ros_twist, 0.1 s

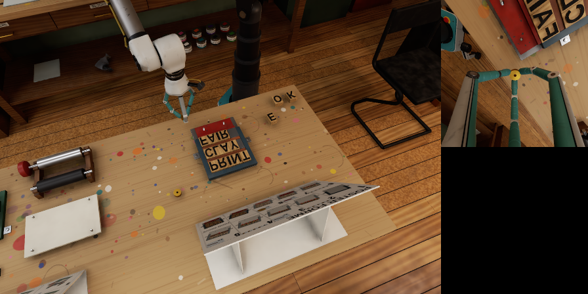R 69 -607 54, 0 -1 -100, -15 -99 1, 19, tips 0 -16 198, 16 8 199, -12 7 199. Base. Camera 559 -1060 839, -32 44 -84, 83 55 -3

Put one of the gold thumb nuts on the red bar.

twist: {linear: {x: 0.106, y: 0.019, z: 0.003}, angular: {x: -0.02, y: 0.00, z: 1.40}}
gripper: {position: 0.004}
thumb: {thumb_x: 0.000, thumb_y: 0.000, thumb_z: 0.000}
index: {index_x: 0.000, index_y: 0.000, index_z: 0.000}
middle: {middle_x: 0.000, middle_y: 0.000, middle_z: 0.000}
cmd_vel: {linear: {x: 0.000, y: 0.000}, angular: {z: 0.00}}
